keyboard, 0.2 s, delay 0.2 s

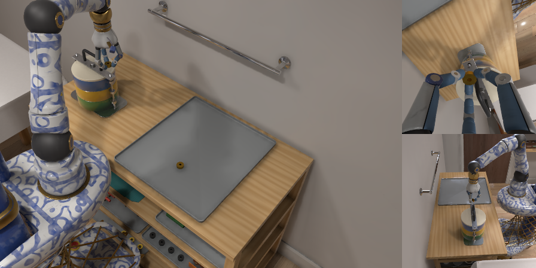R -300 885 1219, 1 100 0, -100 1 3, 22, tips 0 -17 146, 17 10 146, -18 10 146. Base. Camera 1121, 4 71 70, 100 -5 0

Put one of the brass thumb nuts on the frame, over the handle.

> f4 s1 x16
